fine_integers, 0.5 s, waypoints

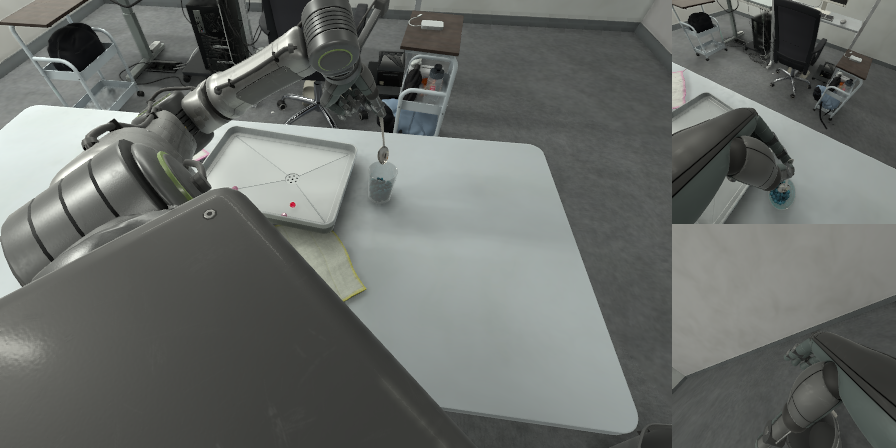R 600 -554 807, 73 50 -46, 54 -84 -4, 114, tips 18 -13 147, 25 124 148, 5 125 149, -15 125 145, -33 123 122. L 561 474 963, 54 -35 -77, -12 -93 35, 0, tips 18 -48 148, 20 -63 149, 8 -53 76, -12 -49 68, -26 -48 62. Camera 102 57 1376, 39 47 -79, 77 -64 0
59983,-55448,80699,-23492,-6579,-14028,11420,1774,-1264,14699,2510,12407,14843,469,12464,14914,-1494,12507,14473,-3344,12294,12240,56150,47353,96319,26462,-200,8084,0,1793,-4759,14780,1961,-6264,14901,764,-5270,7565,-1175,-4934,6799,-2550,-4812,6160

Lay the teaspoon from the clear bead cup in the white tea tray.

59981,-55436,80712,-23490,-6587,-14039,11420,1774,-1264,14699,2510,12407,14843,469,12463,14914,-1494,12507,14474,-3344,12294,12240,56039,47607,96584,26685,-494,7856,0,1923,-5677,14471,2138,-5351,14571,761,-5305,7503,-1195,-5149,6672,-2522,-4853,6129
